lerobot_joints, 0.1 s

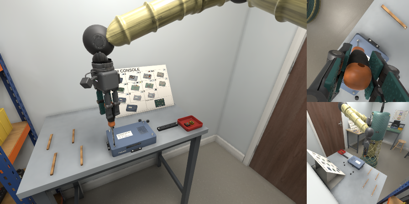R joints 121 35 53 104 111 67 -29, 734 -135 218, 0 0 -100, 100 -7 0, 31. Torso joints 665. Base. Camera 329 110 472, 57 -70 -44, -77 -63 1
{"j1.pos": 120.7, "j2.pos": 34.7, "j3.pos": 52.8, "j4.pos": 104.4, "j5.pos": 111.4, "j6.pos": 67.5, "j7.pos": -28.7, "grip.pos": 28, "t1.pos": 664.9, "forward.pos": 0.0, "left.pos": 0.0, "turn_left.pos": 0.0}

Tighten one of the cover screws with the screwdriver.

{"j1.pos": 122.7, "j2.pos": 33.1, "j3.pos": 49.4, "j4.pos": 104.3, "j5.pos": 113.5, "j6.pos": 65.3, "j7.pos": -3.0, "grip.pos": 19, "t1.pos": 664.6, "forward.pos": 0.0, "left.pos": 0.0, "turn_left.pos": 0.0}
